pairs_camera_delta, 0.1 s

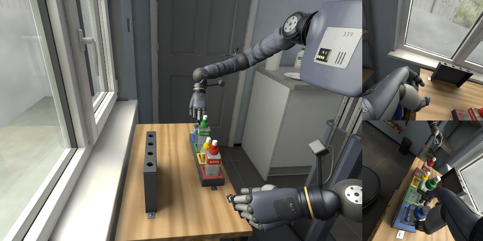R 91 8 981, -4 89 45, -8 45 -89, 44, tips 15 17 125, 24 77 126, 6 76 125, -10 40 66, -21 39 60. L 139 180 504, -38 18 91, 90 -17 41, 16, tips 15 -25 124, 15 -69 125, 6 -43 74, -10 -40 66, -22 -39 60. Camera 556, 3 -90 -44

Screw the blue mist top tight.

R: position x=+0 y=+0 z=-1 rotation rx=+0.5 ry=-22.1 rz=-11.2 grip=+1 thumb thumb_x=+0 thumb_y=+0 thumb_z=+0 index index_x=+0 index_y=+0 index_z=+0 ring ring_x=+0 ring_y=+0 ring_z=-1 little little_x=+0 little_y=+0 little_z=+0 | L: position x=+0 y=+0 z=+0 grip=-1 thumb thumb_x=+0 thumb_y=+0 thumb_z=+0 index index_x=+0 index_y=+1 index_z=+0 middle middle_x=+0 middle_y=+0 middle_z=+0 ring ring_x=+0 ring_y=+0 ring_z=+0 little little_x=+1 little_y=+0 little_z=-1
